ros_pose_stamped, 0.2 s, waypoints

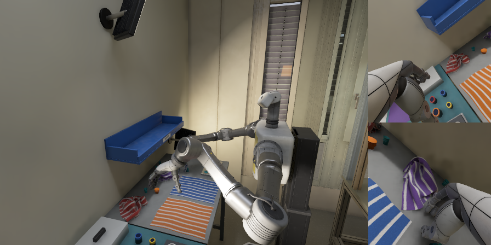R 652 -170 29, 0 0 -100, 99 14 0, 30, tips 15 28 134, 25 73 135, 7 75 135, -11 75 132. L 489 465 315, 0 0 -100, -100 0 0, 104, tips 9 10 133, 25 -112 135, 7 -113 135, -11 -113 131. Base. Camera 159 1179 831, 31 -91 -28, -95 -32 -1
right_pose: {position: {x: 0.6519, y: -0.1699, z: 0.0285}, orientation: {x: 0.654, y: 0.757, z: -0.001, w: 0.000}}
right_gripper: {position: 0.0305}
right_thumb: {thumb_x: 0.0148, thumb_y: 0.0276, thumb_z: 0.1338}
right_index: {index_x: 0.0246, index_y: 0.0735, index_z: 0.1352}
right_middle: {middle_x: 0.0066, middle_y: 0.0750, middle_z: 0.1353}
right_ring: {ring_x: -0.0111, ring_y: 0.0749, ring_z: 0.1316}
left_pose: {position: {x: 0.4887, y: 0.4654, z: 0.3149}, orientation: {x: 0.707, y: -0.707, z: 0.000, w: 0.001}}
left_gripper: {position: 0.1037}
left_thumb: {thumb_x: 0.0088, thumb_y: 0.0099, thumb_z: 0.1331}
left_index: {index_x: 0.0249, index_y: -0.1125, index_z: 0.1348}
left_middle: {middle_x: 0.0065, middle_y: -0.1125, middle_z: 0.1353}
left_ring: {ring_x: -0.0114, ring_y: -0.1132, ring_z: 0.1313}
base: {forward: 0.0000, left: 0.0000, turn_left: 0.000}

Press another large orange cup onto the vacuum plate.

right_pose: {position: {x: 0.6519, y: -0.1699, z: 0.0311}, orientation: {x: 0.654, y: 0.757, z: -0.001, w: 0.000}}
right_gripper: {position: 0.0318}
right_thumb: {thumb_x: 0.0149, thumb_y: 0.0260, thumb_z: 0.1338}
right_index: {index_x: 0.0247, index_y: 0.0754, index_z: 0.1355}
right_middle: {middle_x: 0.0065, middle_y: 0.0753, middle_z: 0.1351}
right_ring: {ring_x: -0.0111, ring_y: 0.0759, ring_z: 0.1316}
left_pose: {position: {x: 0.4889, y: 0.4654, z: 0.3148}, orientation: {x: 0.707, y: -0.707, z: 0.000, w: 0.001}}
base: {forward: 0.0001, left: 0.0001, turn_left: 0.000}
